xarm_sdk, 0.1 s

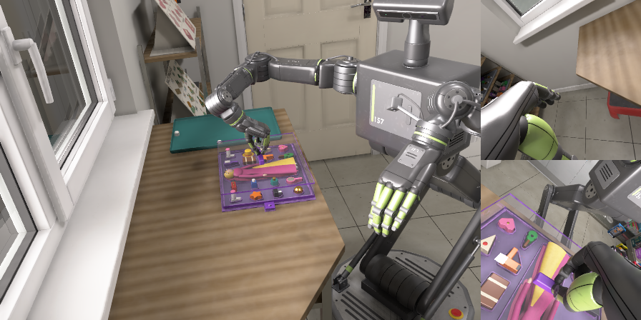R 343 -318 90, -1 0 -100, -86 50 1, 0, tips 16 43 123, 17 58 124, 6 45 63, -10 42 56, -22 42 51. L 454 288 241, 0 0 -100, -100 0 0, 96, tips 15 12 123, 21 -106 124, 4 -106 125, -13 -107 122, -28 -104 102. Base. Camera 1033 702 762, -45 -75 -49, -82 56 -11
right.set_servo_cartesian([342.8, -317.9, 89.5, 179.7, -0.1, -120.2])
right.set_gripper_position(0)
right.move_thumb(15.8, 43.3, 122.8)
right.move_index(16.9, 58.0, 124.2)
right.move_middle(6.2, 44.9, 63.2)
right.move_ring(-10.1, 42.5, 56.1)
right.move_little(-22.1, 42.0, 51.0)
left.set_servo_cartesian([454.5, 287.7, 241.3, 179.8, 0.1, -90.0])
left.set_gripper_position(850)
left.move_thumb(15.1, 12.0, 123.1)
left.move_index(21.1, -105.7, 124.2)
left.move_middle(4.0, -106.2, 125.3)
left.move_ring(-12.5, -106.9, 121.5)
left.move_little(-28.1, -104.4, 102.2)
base.move(0.0, 0.0, 0.0)

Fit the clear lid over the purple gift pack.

right.set_servo_cartesian([341.4, -326.3, 105.6, 179.5, 0.3, -124.7])
right.set_gripper_position(23)
right.move_thumb(14.8, 29.2, 123.8)
right.move_index(14.9, 66.0, 125.2)
right.move_middle(6.2, 41.9, 69.2)
right.move_ring(-10.1, 40.5, 61.1)
right.move_little(-21.1, 41.0, 55.0)
left.set_servo_cartesian([454.2, 288.0, 241.3, 179.8, 0.0, -90.0])
base.move(-0.1, -0.1, 0.0)
